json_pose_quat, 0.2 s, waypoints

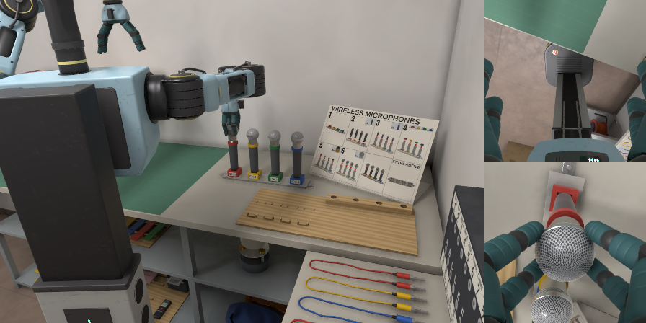R 602 -303 988, 4 2 -100, 99 -15 3, 31, tips 19 -24 130, 19 23 130, -19 24 131, -19 -24 130. L 482 38 1338, 0 0 -100, 0 -100 0, 112, tips 19 66 131, 19 -66 131, -19 -66 131, -19 66 131. Base. Camera -741 -406 1441, 91 5 -40, 2 -100 -6
{"right": {"position": [0.602, -0.303, 0.988], "rotation": [0.005, 0.757, 0.654, 0.020], "gripper": 0.031, "thumb": [0.019, -0.024, 0.130], "index": [0.019, 0.023, 0.130], "middle": [-0.019, 0.024, 0.131], "ring": [-0.019, -0.024, 0.130]}, "left": {"position": [0.482, 0.038, 1.338], "rotation": [0.001, -1.000, 0.000, 0.001], "gripper": 0.112, "thumb": [0.019, 0.066, 0.131], "index": [0.019, -0.066, 0.131], "middle": [-0.019, -0.066, 0.131], "ring": [-0.019, 0.066, 0.131]}, "base": [0.000, 0.000, 0.000]}

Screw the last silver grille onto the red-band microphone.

{"right": {"position": [0.606, -0.302, 0.984], "rotation": [0.002, 0.757, 0.654, 0.006], "gripper": 0.017, "thumb": [0.019, -0.014, 0.127], "index": [0.020, 0.009, 0.125], "middle": [-0.018, 0.006, 0.124], "ring": [-0.018, -0.008, 0.125]}}
